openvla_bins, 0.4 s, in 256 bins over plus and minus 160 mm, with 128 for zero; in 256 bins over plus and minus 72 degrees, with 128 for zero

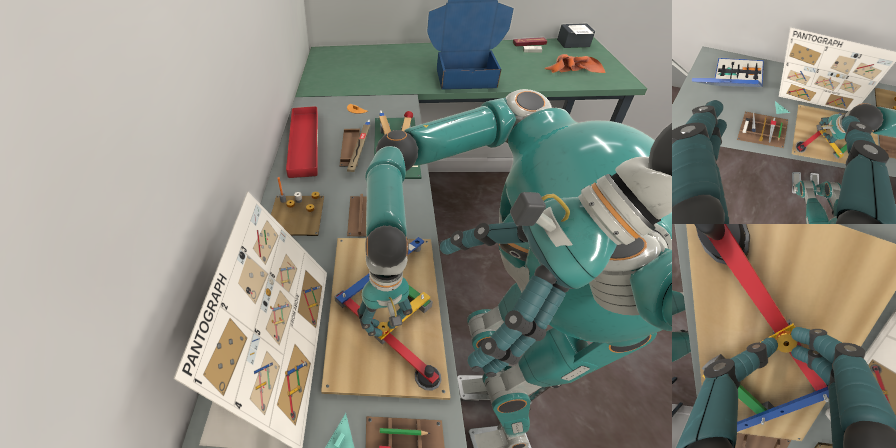R 101 209 869, 6 73 68, -98 19 -11, 14, tips 0 -15 145, 12 16 146, -12 16 146. L 144 79 453, -63 56 53, -6 -72 69, 126, tips 0 75 145, 12 -74 147, -12 -74 147. Base. Camera 809, -6 -73 -68

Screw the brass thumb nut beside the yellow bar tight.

127 129 127 134 193 188 1 128 128 128 128 128 128 128 128 128 128 128 128 128 128 128 255 128 128 128 128 128 128 128 128 128 128 128 128
